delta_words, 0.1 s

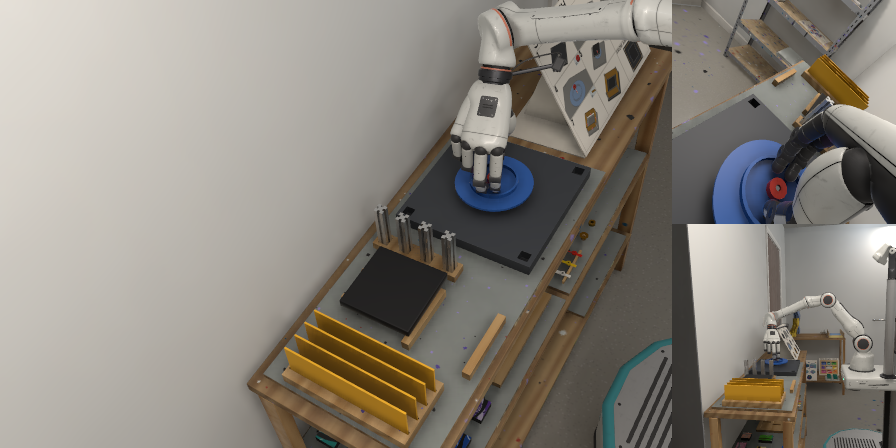R 165 1072 1058, -1 100 0, -38 0 -92, 35, tips 21 38 177, 33 94 178, 9 95 178, -14 57 94, -31 56 85. Base. Camera 1159, -11 74 67, 99 15 0

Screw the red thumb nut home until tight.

R down 1 away 1 tipnear 1 ccw 17 tipright 1 close 1t500500500i500500500m500500500r500500500l500500500 B500500500
